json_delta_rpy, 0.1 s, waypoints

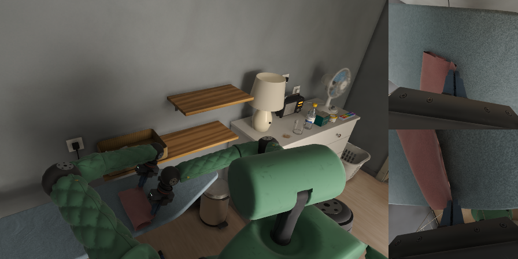R 636 77 20, 0 42 -91, 0 -91 -42, 2. L 832 68 21, 0 42 -91, 0 -91 -42, 2. Base. Camera -119 344 975, 72 -45 -53, -50 -86 4

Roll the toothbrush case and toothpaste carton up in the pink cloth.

{"right": {"position": {"x": 0.0, "y": 0.2, "z": -8.2}, "rotation": {"roll": -1.1, "pitch": -0.3, "yaw": 0.0}, "grip": 0.00}, "left": {"position": {"x": 0.0, "y": 0.3, "z": -9.4}, "rotation": {"roll": -0.3, "pitch": -0.2, "yaw": 0.3}, "grip": 0.00}, "base": {"forward": -0.1, "left": 0.0, "turn_left": 0.0}}
